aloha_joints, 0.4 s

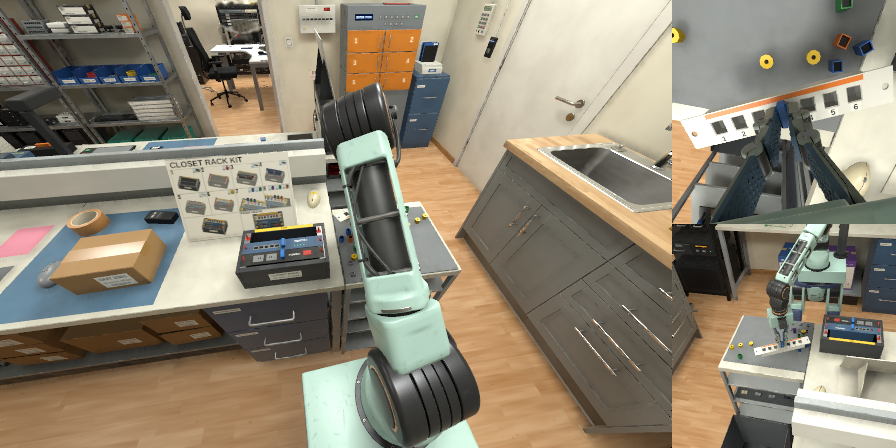R joints -7 47 -31 76 25 63 -50, 612 -121 125, 0 -1 -100, -39 92 -1, 11. Torso joints 399. Base. Camera -2 119 676, 67 -14 -72, -21 -98 0
[-0.119, 0.828, -0.539, 1.330, 0.432, 1.098, -0.868, 0.08, 0.399, 0.000, 0.000, 0.000]

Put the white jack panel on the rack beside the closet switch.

[-0.161, 0.717, -0.458, 1.408, 0.328, 1.088, -1.151, 0.00, 0.399, 0.000, 0.000, 0.000]
